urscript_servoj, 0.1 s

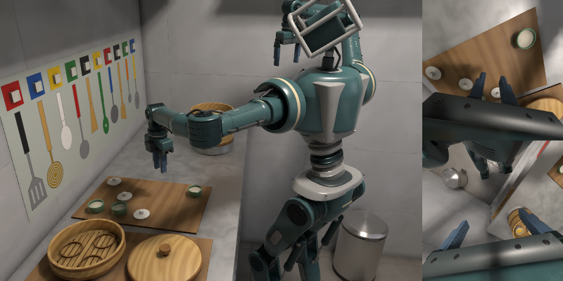R joints 146 30 -95 107 -37 98 -101, 277 -79 451, 0 0 -100, 0 100 0, 110. L joints 81 102 -88 109 -91 82 -77, 303 521 133, 0 0 -100, -99 -11 0, 30. Torso joints 448. Base. Camera -636 999 711, 73 -55 -41, -60 -80 1
servoj([2.5427, 0.5223, -1.6586, 1.8700, -0.6449, 1.7048, -1.7647]) # right
rq_move(0) # right
servoj([1.4067, 1.7793, -1.5408, 1.8979, -1.5804, 1.4396, -1.3402]) # left
rq_move(185) # left
set_torso([0.448])
set_base([0.000, 0.000, 0.0000])

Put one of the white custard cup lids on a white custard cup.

servoj([2.5410, 0.5229, -1.6599, 1.8746, -0.6473, 1.7006, -1.7637]) # right
servoj([1.4095, 1.8554, -1.6298, 1.7740, -1.5736, 1.3546, -1.5420]) # left
set_torso([0.450])
set_base([0.000, 0.000, 0.0002])
